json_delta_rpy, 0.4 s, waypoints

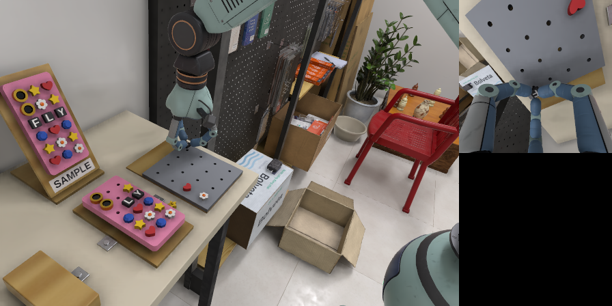R 524 177 30, -1 0 -100, 68 73 0, 14, tips 0 -15 133, 11 7 132, -14 8 133. Base. Camera 71 549 464, 52 -60 -60, -67 -73 15

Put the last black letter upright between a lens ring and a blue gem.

{"arm": {"position": {"x": -28.5, "y": 62.7, "z": 30.2}, "grip": 0.00, "thumb": {"thumb_x": 0.0, "thumb_y": 8.5, "thumb_z": -6.1}, "index": {"index_x": -8.5, "index_y": -5.0, "index_z": -6.5}, "middle": {"middle_x": 10.0, "middle_y": -8.0, "middle_z": -8.0}}, "base": {"forward": -0.1, "left": -0.1, "turn_left": 0.0}}
